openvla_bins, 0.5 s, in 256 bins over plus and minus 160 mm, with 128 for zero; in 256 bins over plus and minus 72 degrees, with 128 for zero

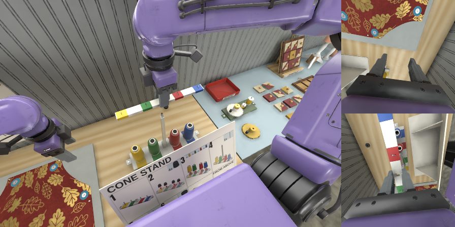R -26 -44 420, 0 58 81, 42 74 -53, 23. L -349 125 483, 0 59 81, -42 -73 54, 59. Base. Head -25 54. Camera 636, 0 -59 -81

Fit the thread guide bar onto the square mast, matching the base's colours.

127 147 142 128 128 128 0 128 128 128 128 128 128 161 128 128 128 128 128
